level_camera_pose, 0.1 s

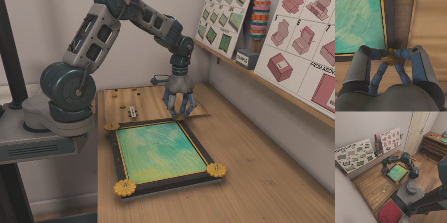R 46 457 936, 0 100 0, 52 0 85, 36, tips 0 -27 156, 27 0 156, 0 28 157, -28 0 156. Base. Camera 520, 0 44 90, 100 -1 0
R511614484500600500552500585036t500500500i500500500m500500500r500500500 B500500500

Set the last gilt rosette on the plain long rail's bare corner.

R511616484500600500552500585021t500515493i477500489m500476488r523500489
